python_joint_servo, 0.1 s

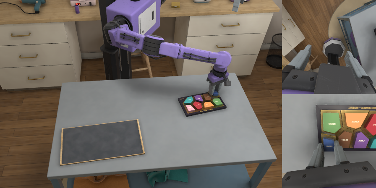R joints 105 20 59 60 89 91 39, 616 -168 43, 0 -1 -100, -54 -84 1, 29. L joints 149 1 10 56 33 -116 46, 551 211 340, 0 0 -100, 1 -100 0, 94. Torso joints 685. Base. Camera 821 -1256 1078, -36 60 -71, 86 51 0
right.servo_j([1.835, 0.349, 1.022, 1.052, 1.555, 1.595, 0.674])
right.gripper.move(0.029)
left.servo_j([2.601, 0.024, 0.166, 0.970, 0.573, -2.029, 0.809])
left.gripper.move(0.094)
torso.move(0.685)
base.move(0.000, 0.000, 0.000)

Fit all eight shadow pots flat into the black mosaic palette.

right.servo_j([1.818, 0.351, 1.022, 1.056, 1.550, 1.574, 0.689])
right.gripper.move(0.023)
left.servo_j([2.602, 0.024, 0.166, 0.970, 0.573, -2.029, 0.809])
